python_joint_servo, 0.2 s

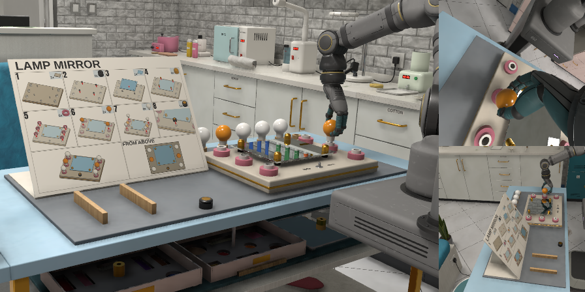R joints 57 36 59 97 -29 75 -150, 457 -98 945, 43 -16 -89, -83 31 -46, 37, tips 13 12 105, 20 62 105, 6 62 106. Torso joints 537. Base. Camera -549 951 1234, 80 -55 -24, -56 -83 4
arm.servo_j([1.000, 0.635, 1.033, 1.692, -0.503, 1.310, -2.621])
arm.gripper.move(0.037)
arm.move_thumb(0.013, 0.012, 0.105)
arm.move_index(0.020, 0.062, 0.105)
arm.move_middle(0.006, 0.062, 0.106)
torso.move(0.537)
base.move(0.000, 0.000, 0.000)

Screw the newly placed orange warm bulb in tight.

arm.servo_j([0.954, 0.614, 0.955, 1.666, -0.393, 1.252, -2.243])
arm.gripper.move(0.023)
arm.move_thumb(0.014, 0.020, 0.104)
arm.move_index(0.019, 0.060, 0.105)
arm.move_middle(0.006, 0.059, 0.105)
